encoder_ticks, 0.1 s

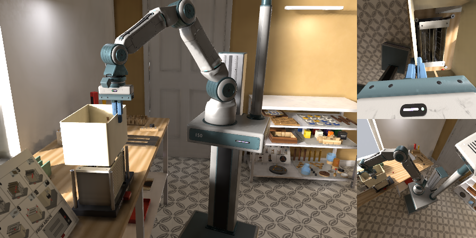R joints 44 29 21 93 -11 60 141, 525 -255 334, 0 0 -100, 33 -95 0, 3. Torso joints 599. Base. Camera 1325 303 623, -89 -36 -29, -38 92 1
2549,2382,2286,3108,1918,2728,3655,3,599,0,0,2048

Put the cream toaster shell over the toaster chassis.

2555,2383,2274,3153,1911,2678,3651,0,599,0,0,2048
